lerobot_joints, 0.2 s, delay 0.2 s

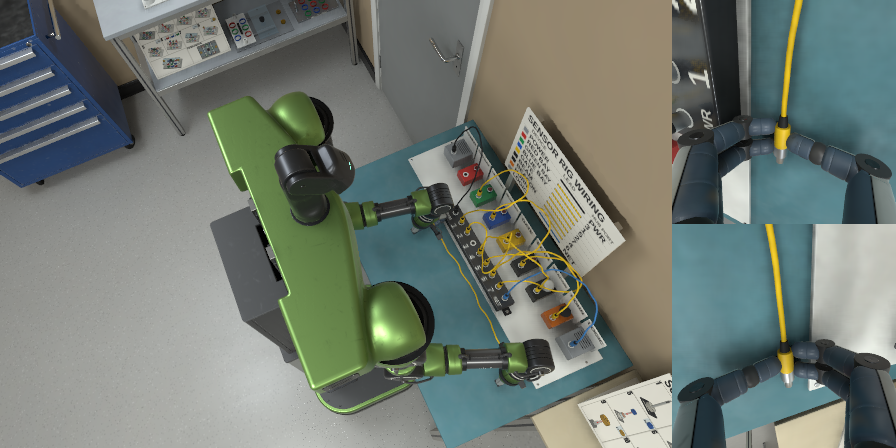R joints 22 -2 93 -14 -112 -23, 408 -376 849, 27 -8 -96, 96 2 27, 9, tips 0 -11 125, 12 16 131, -12 16 132. L joints -12 -7 98 2 -113 18, 401 169 848, 30 10 -95, -95 -4 -31, 9, tips 0 11 124, 12 -16 131, -12 -16 131. Torso joints 749. Base. Camera 8 -379 2434, 6 40 -92, 92 -39 -11
{"right_j1.pos": 22.0, "right_j2.pos": -2.3, "right_j3.pos": 93.0, "right_j4.pos": -13.7, "right_j5.pos": -111.7, "right_j6.pos": -23.5, "right_grip.pos": 7, "right_thumb_x.pos": 0.0, "right_thumb_y.pos": -10.9, "right_thumb_z.pos": 125.4, "right_index_x.pos": 11.5, "right_index_y.pos": 15.6, "right_index_z.pos": 131.2, "right_middle_x.pos": -11.5, "right_middle_y.pos": 15.6, "right_middle_z.pos": 131.6, "left_j1.pos": -12.5, "left_j2.pos": -7.5, "left_j3.pos": 98.0, "left_j4.pos": 2.0, "left_j5.pos": -113.2, "left_j6.pos": 17.8, "left_grip.pos": 7, "left_thumb_x.pos": 0.0, "left_thumb_y.pos": 10.6, "left_thumb_z.pos": 123.9, "left_index_x.pos": 11.5, "left_index_y.pos": -15.5, "left_index_z.pos": 131.0, "left_middle_x.pos": -11.5, "left_middle_y.pos": -15.5, "left_middle_z.pos": 130.9, "t1.pos": 748.9, "forward.pos": 0.0, "left.pos": 0.0, "turn_left.pos": 0.0}

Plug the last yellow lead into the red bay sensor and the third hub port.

{"right_j1.pos": 21.8, "right_j2.pos": -2.1, "right_j3.pos": 91.9, "right_j4.pos": -13.5, "right_j5.pos": -110.8, "right_j6.pos": -23.0, "right_grip.pos": 0, "right_thumb_x.pos": 0.0, "right_thumb_y.pos": 1.4, "right_thumb_z.pos": 117.4, "right_index_x.pos": 11.5, "right_index_y.pos": 0.9, "right_index_z.pos": 122.3, "right_middle_x.pos": -11.5, "right_middle_y.pos": 0.9, "right_middle_z.pos": 122.6, "left_j1.pos": -12.4, "left_j2.pos": -7.1, "left_j3.pos": 96.4, "left_j4.pos": 2.0, "left_j5.pos": -111.9, "left_j6.pos": 17.7, "left_grip.pos": 0, "left_thumb_x.pos": 0.0, "left_thumb_y.pos": 0.5, "left_thumb_z.pos": 118.1, "left_index_x.pos": 11.5, "left_index_y.pos": -0.7, "left_index_z.pos": 122.3, "left_middle_x.pos": -11.5, "left_middle_y.pos": -0.3, "left_middle_z.pos": 121.7, "t1.pos": 747.6, "forward.pos": 0.0, "left.pos": -0.1, "turn_left.pos": 0.0}
